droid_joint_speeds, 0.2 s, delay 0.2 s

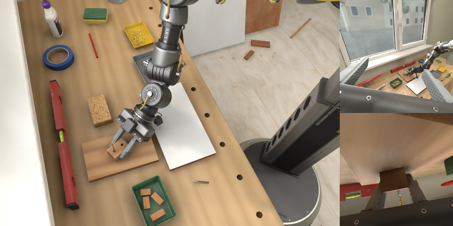R joints -6 74 -54 87 27 -21 89, 411 -662 919, 76 -28 -59, 35 94 0, 39. L joints 110 52 -100 144 0 -11 -93, 382 24 1453, 18 -98 -7, -95 -16 -27, 110. Torso joints 930. Camera 656 -409 1710, -47 -17 -86, -40 92 3

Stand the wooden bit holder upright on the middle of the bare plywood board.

[0.00, 0.00, 0.00, 0.00, -0.01, 0.01, 0.01, 0.49, 0.00, 0.00, 0.00, 0.00, 0.00, 0.00, 0.00, 0.00, 0.000]
